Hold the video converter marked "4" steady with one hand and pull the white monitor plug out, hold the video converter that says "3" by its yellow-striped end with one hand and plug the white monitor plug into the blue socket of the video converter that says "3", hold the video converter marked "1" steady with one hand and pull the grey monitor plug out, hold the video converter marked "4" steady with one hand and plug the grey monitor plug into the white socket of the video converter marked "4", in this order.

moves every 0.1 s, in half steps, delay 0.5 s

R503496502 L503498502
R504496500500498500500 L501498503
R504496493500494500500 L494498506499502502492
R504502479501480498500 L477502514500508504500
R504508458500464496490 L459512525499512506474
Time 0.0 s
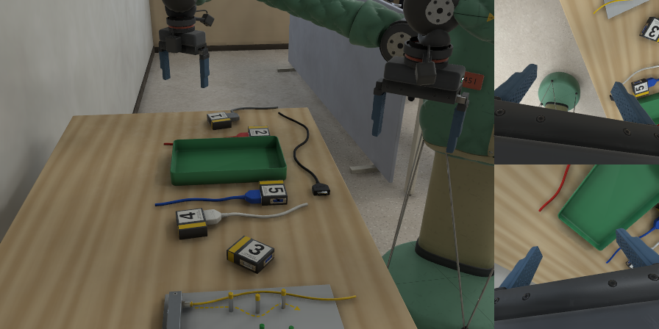C529 R464608552500600500585500447110e506561672 L570593433500600500415500553110e696553422

R503518441499452495500e489436426 L441528532498516508500
R505528430499442495500e486438412 L430540539497520510500
R506532424499438495491 L425548543497522510481
R507536420497434493500 L422550544495524511500e424534517
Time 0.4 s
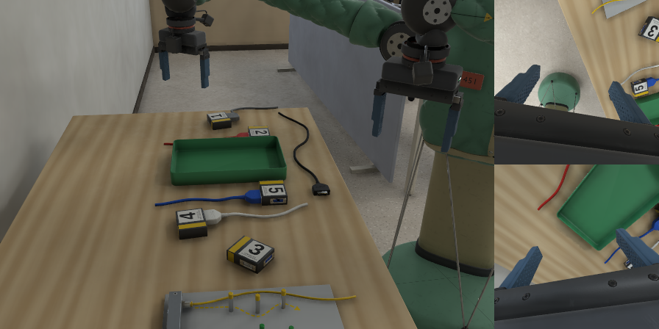C529 R464608551500600500587500451110e506560671 L569593434499600500416500554102e695553422

R505536421495434492500 L422552544495522511496e425532520
R506536424494436491500 L424550545495522511500e427536521
R507536420494434491500 L420550547494524513500
R505536421494436491500 L422550544493522512500
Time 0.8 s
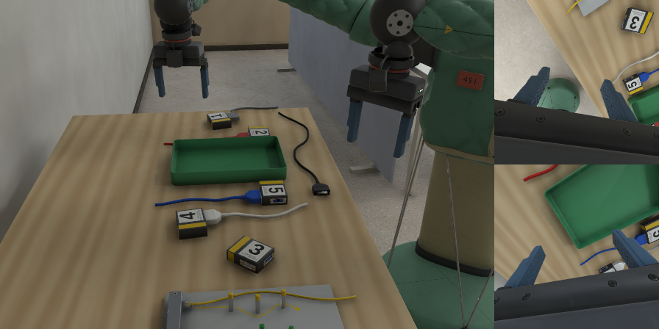C529 R464614538505600502599496487095e504549659 L555600441494600499424496564066e685557423

R504536420491436492500 L424550545493522512500
R504536420491434492500 L420552547493522512500e421542534
R505536421491434492500 L421552546493522512500e423536538
R507536420489434491500 L421552546491522511500
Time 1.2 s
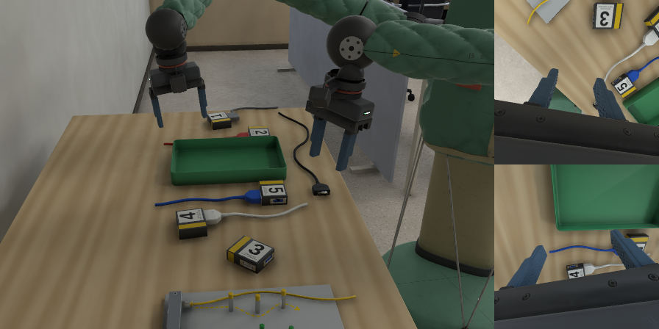C529 R465621522510600502595490530095e500544640 L539611450487599497435493575053e671563427

R505536421487436490500 L422552544491522511500
R504536420487436490500 L419550545491522511500
R503536425488440493500 L426550542492520509500e425546550
R506534429488442493500 L428548541492520509500e428542553
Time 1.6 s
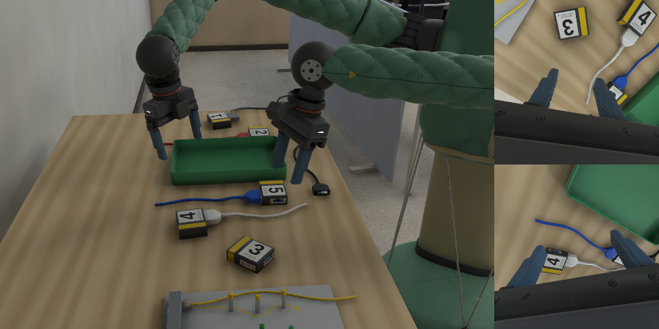C529 R465631502516599504564487576095e496545620 L519624460478597495451493587053e657571432

R505532438488450493500 L439544535492518509500
R504526451490462494500 L453538528492514509500
R503520469493474496500 L470528519494508506500
R504512481495484497500 L483520513498504503500
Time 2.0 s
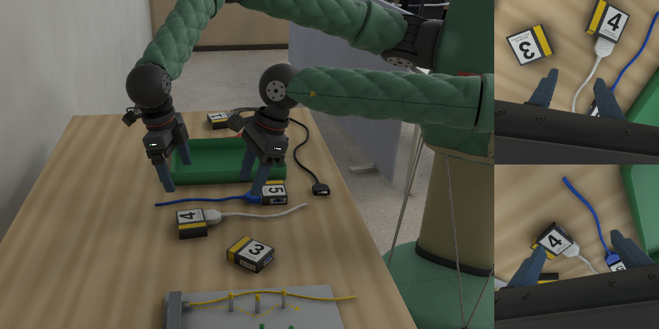C529 R466641485521598505519491598095e494551601 L501636470470595494466496594053e643578441

R502504492496492500500 L494510506499502502500
R504500498 L499502502
L502498501
hold
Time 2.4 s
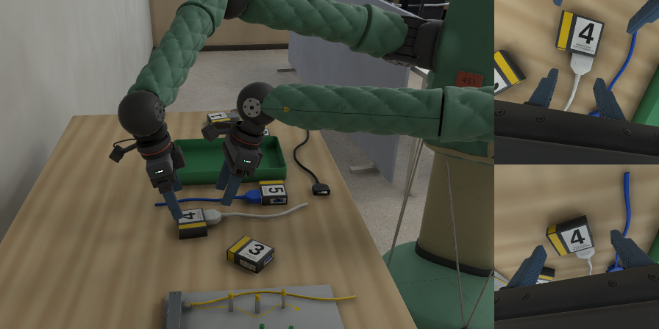C529 R466648472525597506485498599095e494558586 L488647477464593493478499598053e632585449

hold
hold
hold
hold
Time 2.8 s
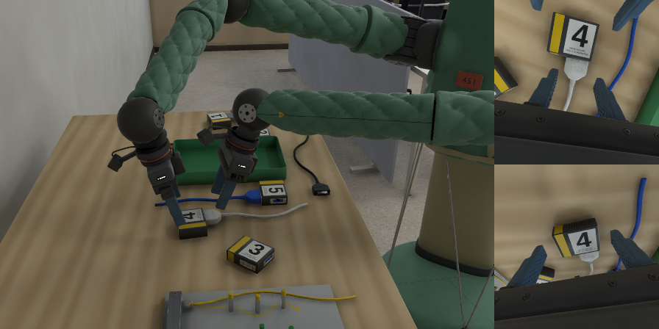C529 R466650470525597505479500598095e494560584 L486649478464593492479500598053e630587451

R503492502 L506492501
R505490503
hold
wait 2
R501502498 L500500500
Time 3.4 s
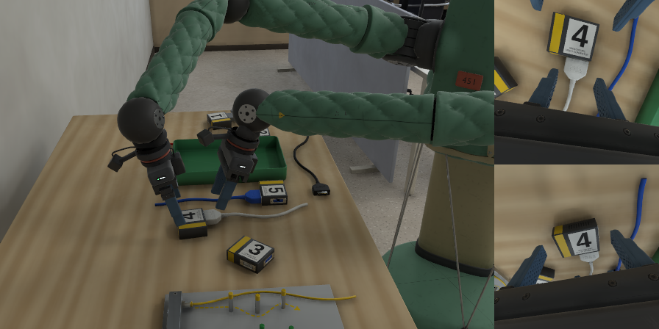C529 R466650470525597505479500598095e494560584 L486649478464593493479500598053e630587451

R499508497 L498506499
R505522499 L492520498
R511534502e503518469 L488532497e478530522
R512536503e505512465 L489536498
R512530503e504512467 L490530497499500502500
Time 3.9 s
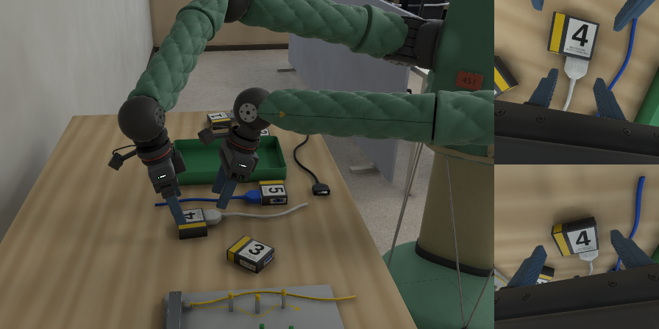C529 R466649470525597505479500598095e494560584 L487649478464593493479500598053e630587450

R510520503 L494522499
R506510501 L496512500
R504502500 L500504500
R503498502
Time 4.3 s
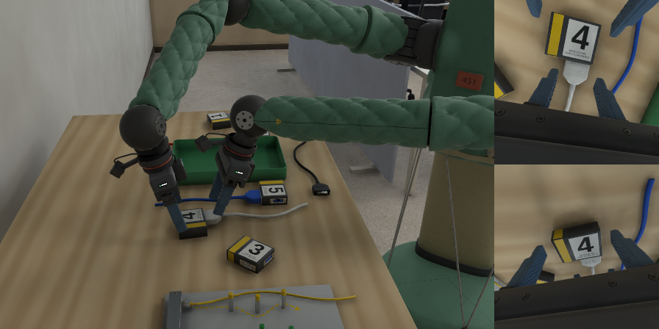C529 R467655470525597505479500598095e494561582 L485654478464593493480500598053e628590452

R503496502502500501467 L503496502500500500473
hold
R503496499500500500500
hold
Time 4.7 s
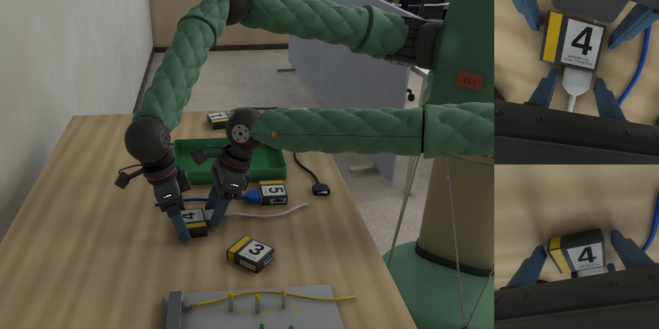C529 R468660470525597505479500598095e494561581 L482660477463593492480500598053e626593454

hold
hold
R502496501 L504496500
L506496501
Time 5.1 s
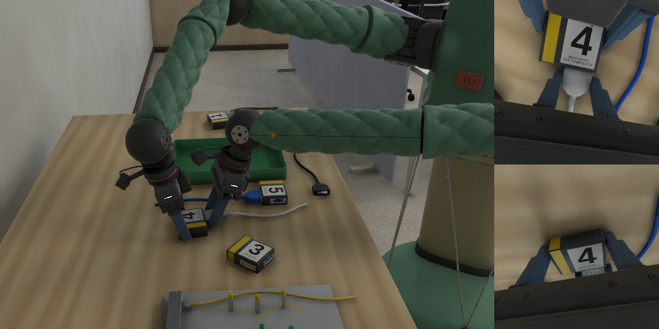C529 R469661470525597506479500598076e494561580 L482660477463593492480500598039e626593454

R499494502499500502500 L508496502501500498500
L511496502
L514496504
L517496503
R497496501 L520496505
R497496501 L522496506
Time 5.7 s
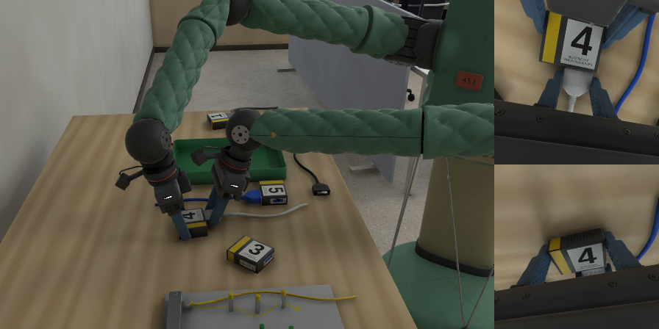C529 R469661470525597506479500598076e494561580 L482660477463593492480500598039e626593454

R500496500500500500500 L520496505498500499500
L513496501
L509496501
hold
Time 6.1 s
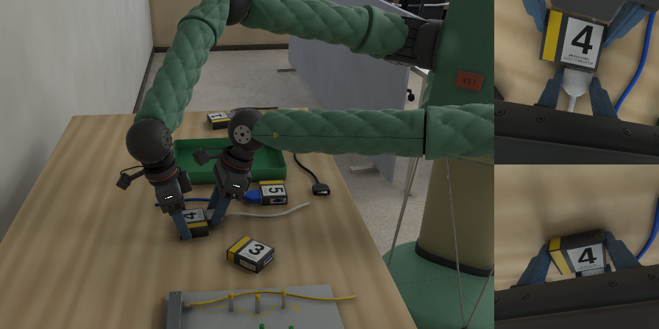C529 R469661470525597505480500598076e494561581 L484660477463592492480500598039e627593453

hold
hold
R503496502500500500518 L503488502
L503478502
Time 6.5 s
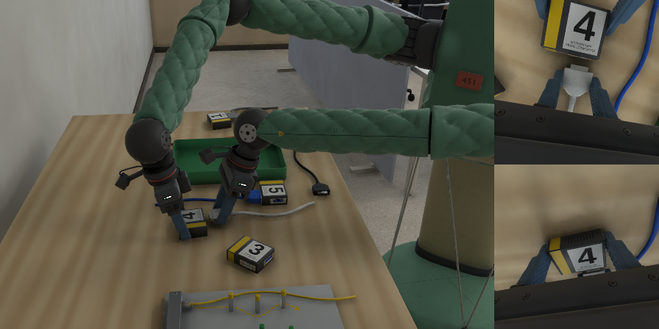C529 R468661470525597505480500598076e494561580 L487660478463593492480501598039e629592451

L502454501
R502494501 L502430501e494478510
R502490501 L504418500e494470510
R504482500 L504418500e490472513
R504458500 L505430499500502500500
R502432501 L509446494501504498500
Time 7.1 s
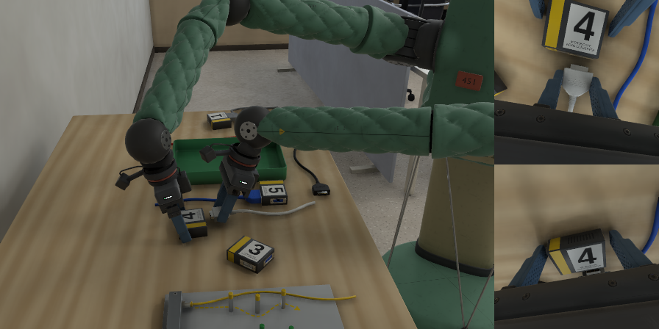C529 R469661470525597505480500598094e494561581 L487658478463593492480501598039e630591450

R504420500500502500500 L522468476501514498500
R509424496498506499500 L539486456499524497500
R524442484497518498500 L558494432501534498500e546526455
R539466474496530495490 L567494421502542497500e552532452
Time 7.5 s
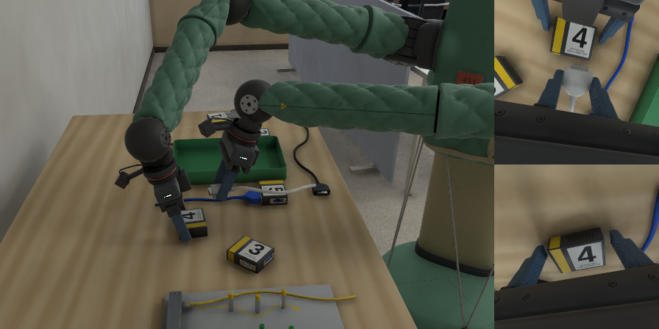C529 R469659470525597505480500598094e494561581 L487643478463593492480501598039e630583450

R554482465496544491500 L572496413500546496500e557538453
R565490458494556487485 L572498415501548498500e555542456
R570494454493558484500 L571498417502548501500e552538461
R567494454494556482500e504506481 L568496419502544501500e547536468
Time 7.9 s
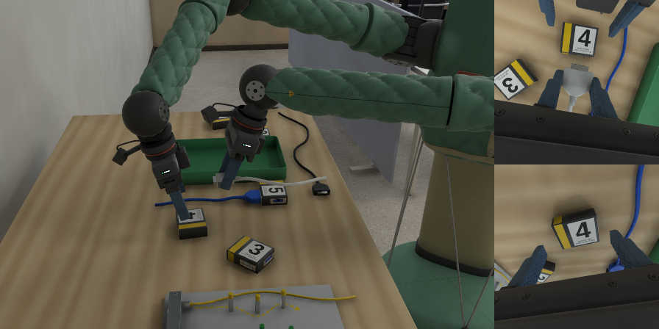C529 R469645470526597504482501598094e496555584 L491635473464593496490501599039e636581446

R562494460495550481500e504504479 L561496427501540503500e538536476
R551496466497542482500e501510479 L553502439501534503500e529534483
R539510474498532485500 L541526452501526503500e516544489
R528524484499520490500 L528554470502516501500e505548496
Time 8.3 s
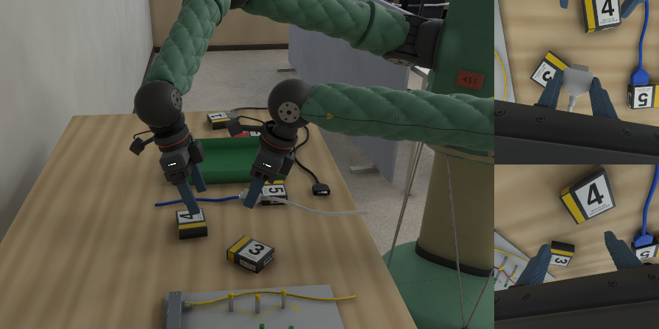C529 R480640462531595492514504599079e496552585 L506635454466594508523500597039e651586434

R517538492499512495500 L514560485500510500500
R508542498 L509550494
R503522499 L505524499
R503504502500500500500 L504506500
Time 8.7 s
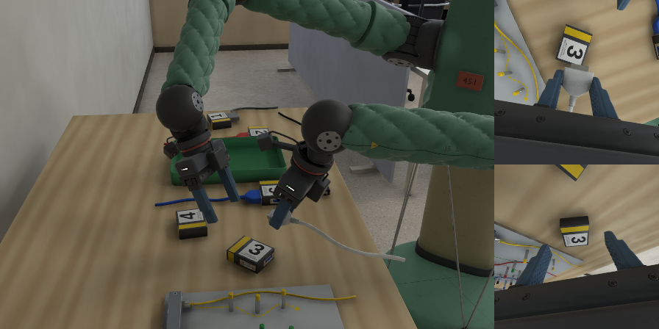C529 R493640453537590476550502587079e497550585 L519635438469593519552500586039e663591426

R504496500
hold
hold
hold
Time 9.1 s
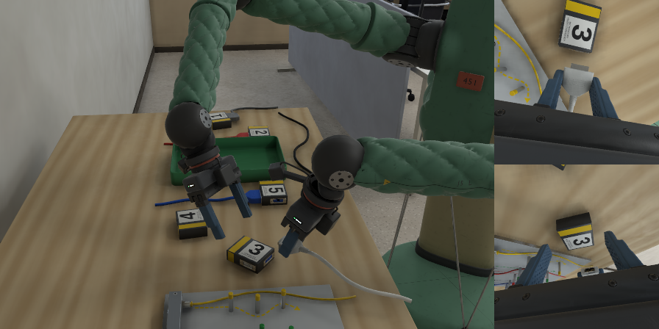C529 R496648450539588472559500581079e496553584 L522648434470593522559500581039e666599425

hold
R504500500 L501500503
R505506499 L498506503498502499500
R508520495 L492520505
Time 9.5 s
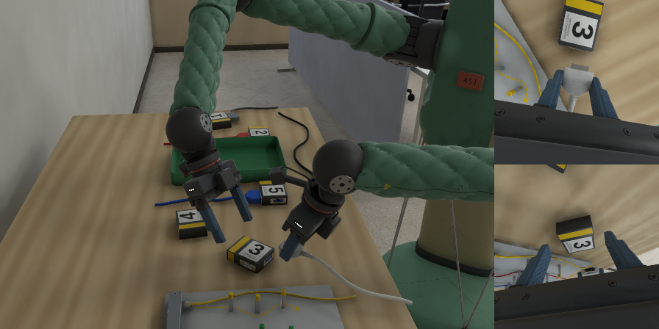C529 R497649450539587472559500581079e496554584 L523649434470593522559500581039e667600424

R511534493 L490530508
R514538492 L489536510
R514530492 L489532510
R511518497 L492524509e475518515
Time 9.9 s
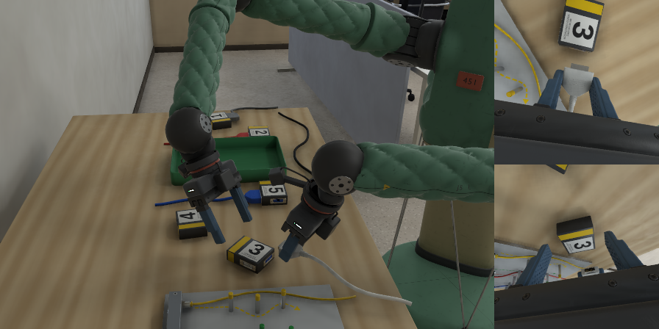C529 R496650450539587472559500581079e496554583 L522649434470593522559500581039e666600425

R507508500 L497514505
R504500500 L501504503
hold
hold
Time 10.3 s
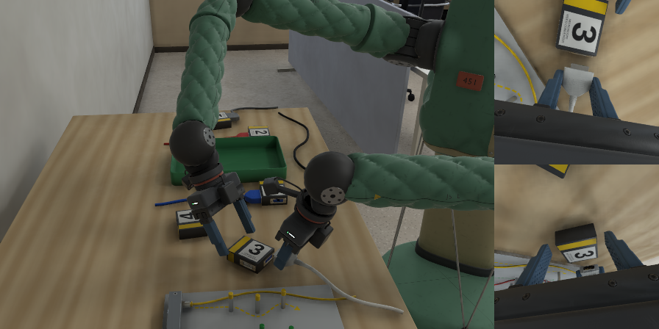C529 R498657449539587472559500581079e496557580 L520656435471593522560500580039e663604426

R502496501500500500467
hold
hold
hold
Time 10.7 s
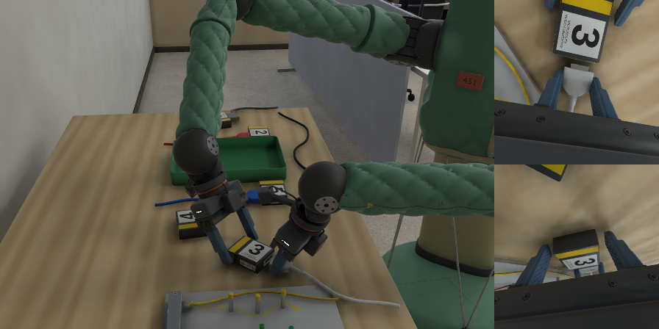C529 R500660448539587472559500581079e495559579 L518660436471593522560500580039e662605427

hold
hold
hold
hold
L501496503501502503500
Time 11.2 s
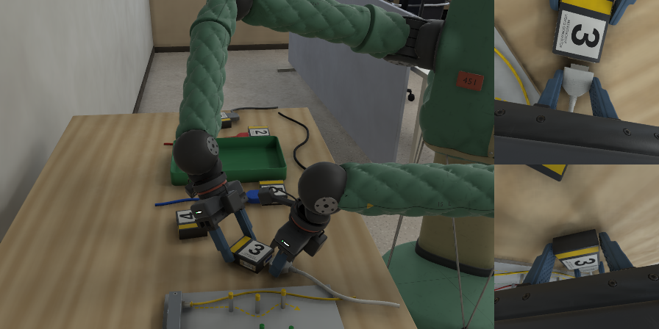C529 R500660448539587472559500581060e495559579 L518660436471593522560500580039e662605427

L500496504
L500498504
L497498505
L497496505
L497496505
R503496499 L497496505
R505496499 L497496505
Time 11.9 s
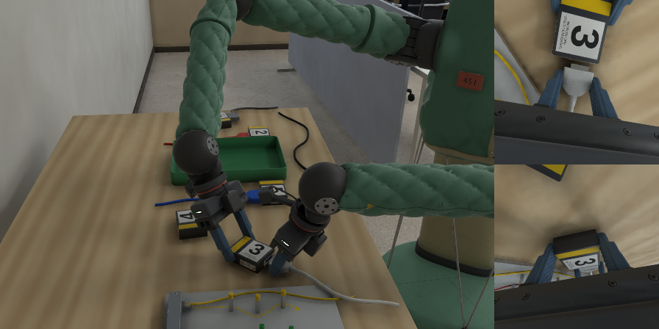C529 R500660448539587472559500581060e495559579 L518660437470593522560500580039e662605427

hold
hold
R508498498498502499500 L496498507502500504500
R509498496 L495498509
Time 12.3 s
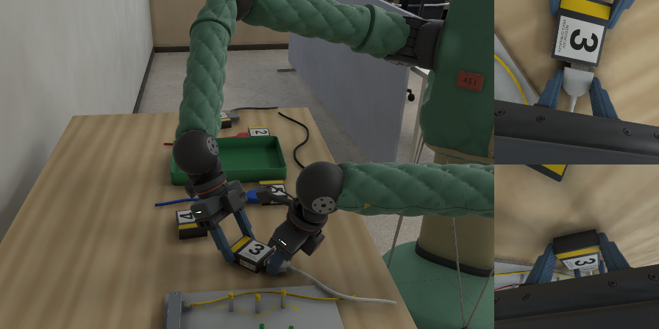C529 R499660448539587472559500581060e495559579 L517661437470593522560500580039e661605428

R510498495498502499500 L491498511
R513500494 L490498513
R513500494497500498500 L490498513502502504500
L493498512
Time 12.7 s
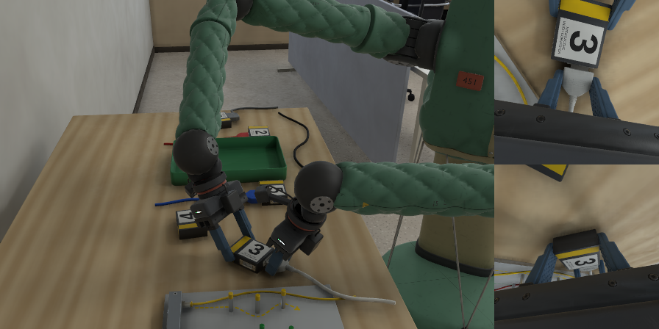C529 R499660448539588472559500581060e495559579 L517661438471593522560500580039e660605428

hold
hold
R509498496498500499500 L499498506502500501500
R505496499500500500500 L501496505500500500500
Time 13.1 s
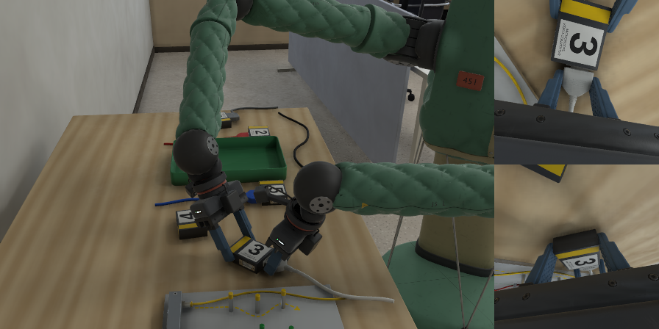C529 R499660448539587471560500580060e495559579 L516661438470593522560500580039e660606428

R504496500499498502500 L502496504
R502496504 L505496503500500500500
hold
R501496503502500501500 L504496500
hold
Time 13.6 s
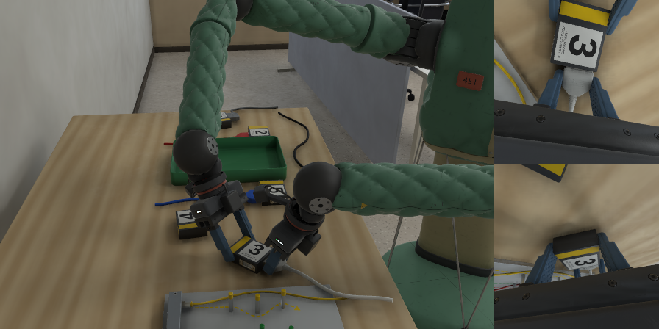C529 R499660448539587471560500580060e495559579 L516661438470593523561500580039e660606428

hold
R502496501499500502518 L503496499498500499514
hold
L502496501
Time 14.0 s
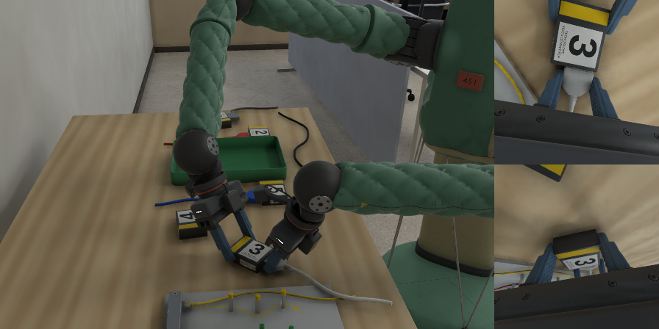C529 R500660448539587471559500581060e495559579 L516661438470593522560500580039e660606428

hold
L503496502
hold
hold
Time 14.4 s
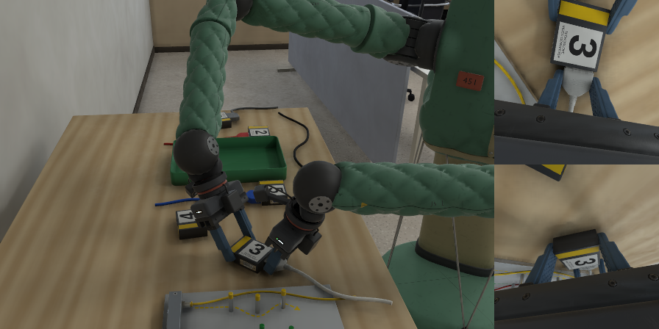C529 R500660448539587471559500581060e495559579 L516661438470593522560500580039e660606428

hold
hold
hold
R502486501 L502490501
R502472501e504500481 L502480501
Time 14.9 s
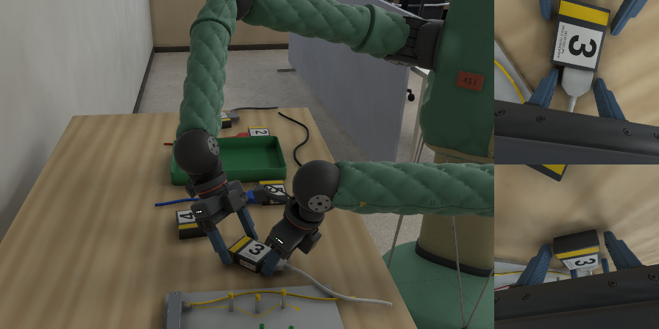C529 R499660448539588471559500581078e495559579 L516661438471593522560500580053e660606428

R504446500e506488490 L503456502
R503424502e507482497 L503432502
R502420508e505482499 L503418507
R500430519501498503503e505484508 L502414515
R495454546500492504500e498490527 L503426537502496501500
R490476574499488509510e492498549 L504442559502494501500
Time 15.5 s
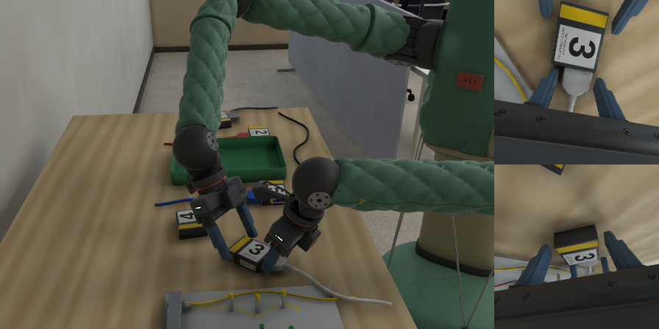C529 R499656448539588471559500581078e496557580 L516658438471593522560500580053e659605428

R489490596500486512500e488504565 L504464578499494502500
R488496609500484512505e489506575 L505480587499492502500
R486496616502482513500 L505488592501490503500
R487498614501482514500 L506494590502490501500e485498510
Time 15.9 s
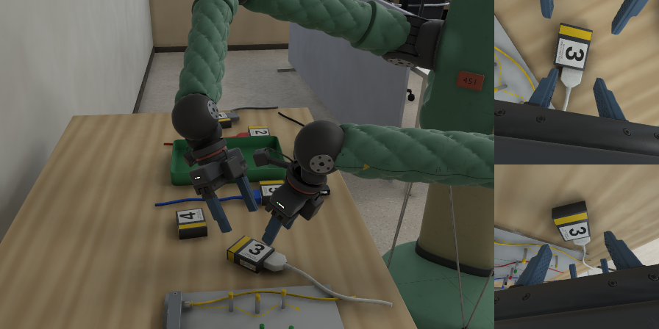C529 R499642451538588472558501582078e497550584 L516641441470593522560500580053e660597428

R486498616501482514500 L507498593502492501500e478498513
R485498617502482513500 L506496590501492503500e478498513
R485498617503480511500 L505498592501492503500e475502515
R484496614504480512500 L504496589502492501500e474498517
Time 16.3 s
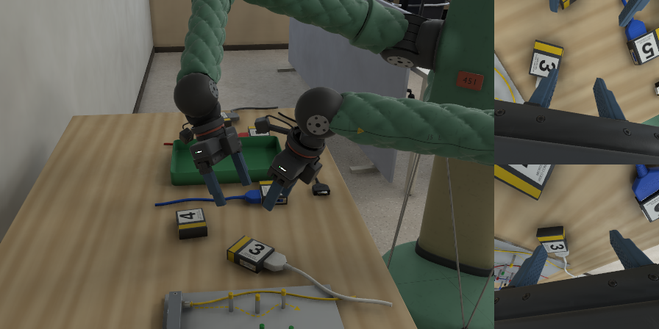C529 R496640472534591475548506587093e495548603 L516635458468593520555501584053e660591428

R484498614504482512500 L506498590502492501500e470498519
R485498617503482514500 L507496593501492503500e466498521
R487498618503482511500 L507496593501492503500e462498524
R488498612504482509500 L505496587502492501500e461498526
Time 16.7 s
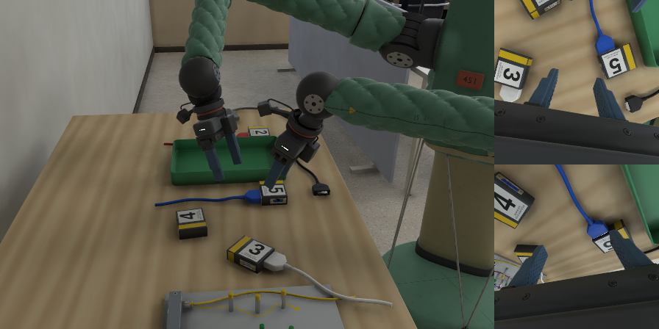C529 R492640498527594479535511593093e495551627 L517635478465592518549502587053e658589429

R487498602504482509500 L505496580503492502500e464496525
R488498593504484509500 L505498573502492504500e468502522
R490498590505484510500 L505496569501492503500e463500527
R490498594505484510500e531630549 L505498573502494501500e461498530
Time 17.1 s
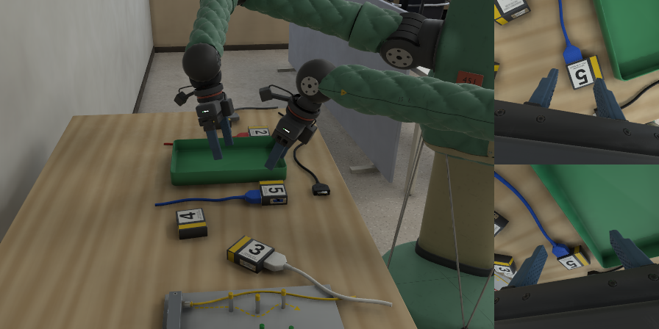C529 R489640522521596484521512597093e497563652 L518635498463591516543502590053e653586432

R488498600505484508500e538606549 L506496579502494501500
R484498614506482509500e547608550 L507496581501492503500
R486498620505480510500e555612548 L506496590501492503500
R485500617507480511500e555594540 L505496592501492503500
